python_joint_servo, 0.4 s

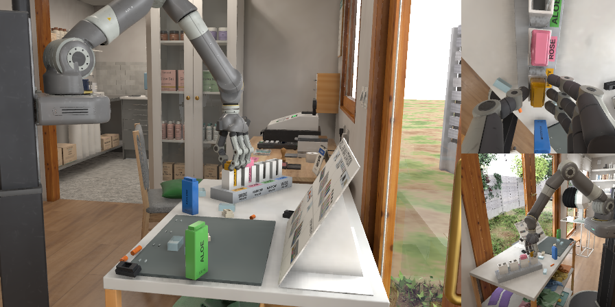R joints -20 47 -25 107 19 37 35, 585 -17 130, 1 -5 -100, 39 -92 5, 33, tips 0 -30 176, 30 26 178, 0 27 179, -30 26 179. Torso joints 892. Base. Camera -69 -1455 438, 41 90 -17, 91 -41 1
arm.servo_j([-0.342, 0.817, -0.431, 1.866, 0.334, 0.649, 0.610])
arm.gripper.move(0.033)
arm.move_thumb(0.000, -0.030, 0.176)
arm.move_index(0.030, 0.026, 0.178)
arm.move_middle(0.000, 0.027, 0.179)
arm.move_ring(-0.030, 0.026, 0.179)
torso.move(0.892)
base.move(0.000, 0.000, 0.000)

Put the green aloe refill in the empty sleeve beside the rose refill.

arm.servo_j([-0.347, 0.805, -0.438, 1.869, 0.326, 0.659, 0.611])
arm.gripper.move(0.037)
arm.move_thumb(0.000, -0.031, 0.176)
arm.move_index(0.030, 0.029, 0.178)
arm.move_middle(0.000, 0.030, 0.178)
arm.move_ring(-0.030, 0.030, 0.179)
base.move(0.000, 0.000, 0.001)
